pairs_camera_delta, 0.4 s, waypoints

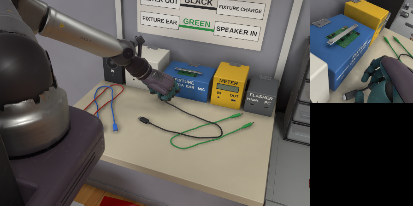R 32 -26 1047, 6 58 81, 98 12 -16, 9, tips 18 30 106, 18 65 108, 6 43 74, -10 40 66, -21 39 60. Base. Camera 579, 1 -83 -55

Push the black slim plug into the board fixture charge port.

position x=+1 y=+7 z=-3 rotation rx=-7.7 ry=-14.1 rz=-9.1 grip=+1 thumb thumb_x=+0 thumb_y=-1 thumb_z=+0 index index_x=+0 index_y=+0 index_z=+0 middle middle_x=+0 middle_y=+0 middle_z=-1 ring ring_x=+0 ring_y=+0 ring_z=+0 little little_x=+0 little_y=+0 little_z=+0
